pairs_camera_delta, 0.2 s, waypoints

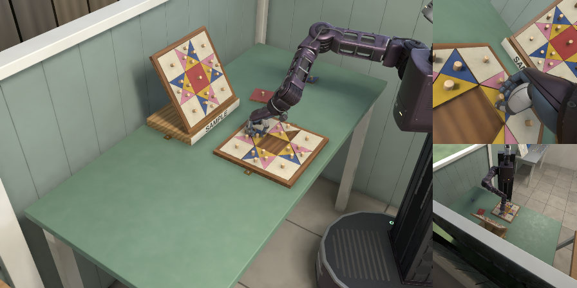R 148 -37 1608, 0 78 63, -97 -16 20, 18, tips 13 23 105, 20 54 105, 5 53 105, -8 35 50, -18 34 46. Base. Camera 1011, 1 -78 -63

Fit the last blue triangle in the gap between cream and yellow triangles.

position x=+0 y=-10 z=-8 rotation rx=+0.0 ry=-0.3 rz=+0.0 grip=+6 thumb thumb_x=+0 thumb_y=-3 thumb_z=+0 index index_x=+1 index_y=+3 index_z=+0 middle middle_x=+0 middle_y=+5 middle_z=+0 ring ring_x=+0 ring_y=-1 ring_z=+4 little little_x=+0 little_y=-1 little_z=+3 | base forward=+0 left=+0 turn_left=+0.0
